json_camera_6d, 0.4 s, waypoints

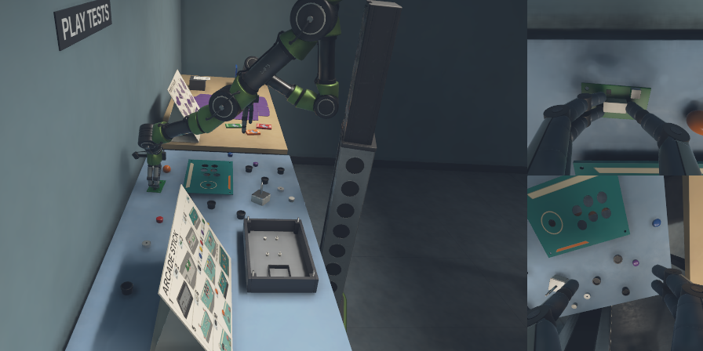R -74 -215 1701, -8 88 46, 10 -45 89, 102, tips 0 -60 145, 12 59 147, -12 59 147. L -431 25 1614, -9 88 46, 1 -46 89, 27, tips 0 23 145, 12 -21 146, -12 -22 147. Base. Camera 820, 8 -88 -46
{"right": {"position": [-0.074, -0.215, 1.701], "rotation": [-0.991, -0.119, 0.057, 0.105, -0.452, 0.886], "gripper": 0.102, "thumb": [0.000, -0.060, 0.145], "index": [0.012, 0.059, 0.147], "middle": [-0.012, 0.059, 0.147]}, "left": {"position": [-0.431, 0.025, 1.614], "rotation": [-0.996, -0.081, -0.030, 0.011, -0.459, 0.889], "gripper": 0.027, "thumb": [0.000, 0.023, 0.145], "index": [0.012, -0.021, 0.146], "middle": [-0.012, -0.022, 0.147]}, "base": [0.000, 0.000, 0.000]}

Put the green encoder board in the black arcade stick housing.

{"right": {"position": [-0.075, -0.215, 1.701], "rotation": [-0.991, -0.119, 0.057, 0.105, -0.452, 0.886], "gripper": 0.102, "thumb": [0.000, -0.060, 0.146], "index": [0.012, 0.060, 0.147], "middle": [-0.012, 0.060, 0.147]}, "left": {"position": [-0.430, 0.025, 1.613], "rotation": [-0.996, -0.081, -0.030, 0.011, -0.459, 0.889], "gripper": 0.007, "thumb": [0.000, 0.008, 0.140], "index": [0.012, -0.010, 0.142], "middle": [-0.012, -0.009, 0.143]}, "base": [0.000, 0.000, -0.001]}
